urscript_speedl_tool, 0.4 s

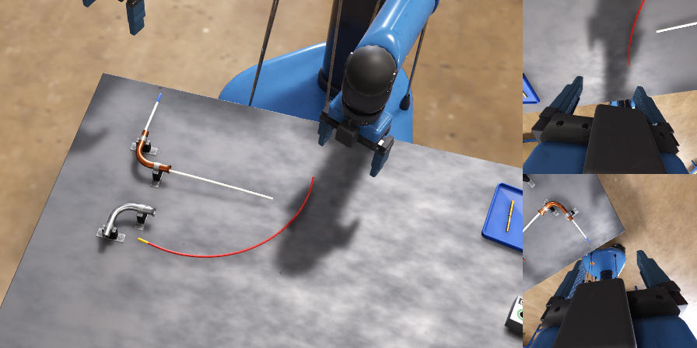R -205 1143 1018, 0 100 0, -82 0 58, 94. L 208 1245 808, 0 100 0, -82 0 58, 94. Base. Camera 1368, 4 85 52, 100 -4 0

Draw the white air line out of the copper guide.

speedl(in_tool([0.000, 0.000, 0.000, 0.00, 0.00, 0.00]), a=5) # right
rq_move(0) # right
speedl(in_tool([-0.001, 0.000, -0.001, 0.00, 0.00, 0.00]), a=5) # left
rq_move(0) # left
set_base([0.108, -0.028, 0.000])
